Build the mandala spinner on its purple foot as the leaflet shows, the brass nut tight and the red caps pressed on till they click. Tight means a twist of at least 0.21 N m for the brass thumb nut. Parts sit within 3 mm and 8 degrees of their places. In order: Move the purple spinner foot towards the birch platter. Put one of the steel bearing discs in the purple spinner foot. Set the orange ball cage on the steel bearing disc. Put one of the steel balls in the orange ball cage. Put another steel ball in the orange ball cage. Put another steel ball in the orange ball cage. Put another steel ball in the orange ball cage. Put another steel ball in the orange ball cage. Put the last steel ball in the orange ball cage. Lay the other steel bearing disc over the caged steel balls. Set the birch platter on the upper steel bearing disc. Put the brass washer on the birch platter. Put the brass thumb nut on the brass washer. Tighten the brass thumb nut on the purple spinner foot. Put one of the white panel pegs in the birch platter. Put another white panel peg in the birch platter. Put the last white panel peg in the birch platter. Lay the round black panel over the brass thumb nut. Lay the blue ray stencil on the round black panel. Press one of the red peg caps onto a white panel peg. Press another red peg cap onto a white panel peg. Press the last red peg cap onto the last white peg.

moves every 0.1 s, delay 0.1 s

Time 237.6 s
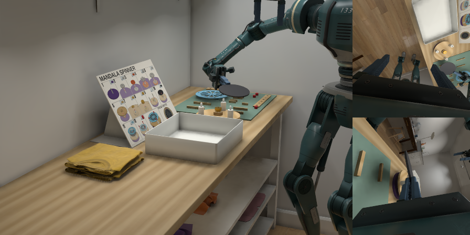C516 R562635848533515407505401486004e601578907 L584551727500600500447500585110e656509710

R472499458493507498500
R473506459493507498500
R475513462493507498500
R482517472494506498500
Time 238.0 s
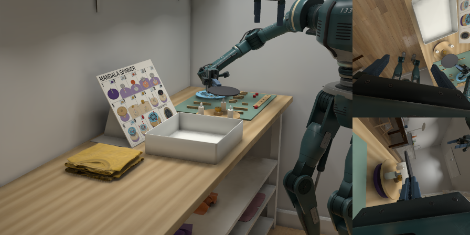C516 R550634830524504403501400497004e597590898 L584551727500600500447500585110e656509710

R490517484497504499500
R496511494499502499500
hold
R500500500
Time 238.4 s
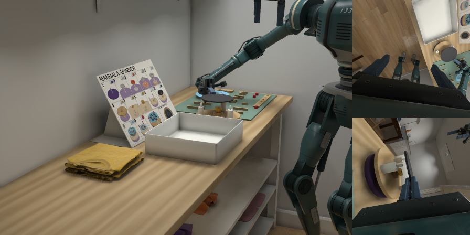C516 R544640821518498402499400502004e595599888 L584551727500600500447500585110e656509710

hold
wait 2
R501500495
R502501491
R503502489
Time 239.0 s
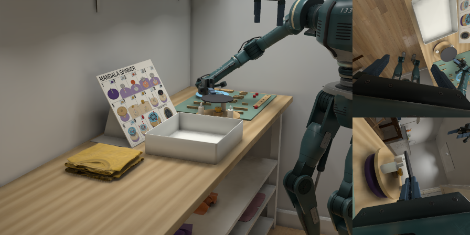C516 R544640821518498402499400502004e595599888 L584551727500600500447500585110e656509710

R502502490
R502503492
R501505495
R500509498
